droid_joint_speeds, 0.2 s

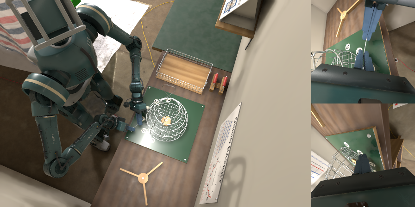R joints 42 53 -92 128 -4 -60 13, 386 -127 49, 67 25 -70, -74 19 -65, 0. L joints 31 24 -68 104 32 -43 -54, 409 -74 43, 36 -68 -64, -69 27 -67, 5. Torso joints 466. Base. Camera 619 -480 1297, -12 40 -91, 94 35 3

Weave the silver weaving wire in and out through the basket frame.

[0.00, 0.00, 0.00, 0.00, 0.00, 0.00, 0.00, 1.00, 0.00, 0.00, 0.00, 0.00, 0.00, 0.00, 0.00, 1.00, 0.000, 0.000, 0.000, 0.00]
